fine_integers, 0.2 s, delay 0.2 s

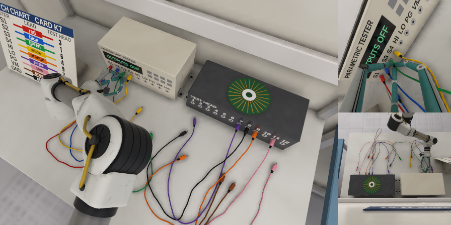R 730 144 54, 86 -1 -50, -50 0 -86, 6, tips 0 -12 198, 8 4 199, -7 4 199. Base. Camera 386 -288 724, 40 21 -89, 47 -88 0
73009,14366,5431,-15814,15931,-9170,620,0,-1228,19829,790,355,19917,-651,385,19931,0,0,0

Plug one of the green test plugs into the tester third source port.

73632,14332,5752,-15796,15916,-9194,0,0,-847,19746,-119,-116,19535,240,-126,19597,3,10,0
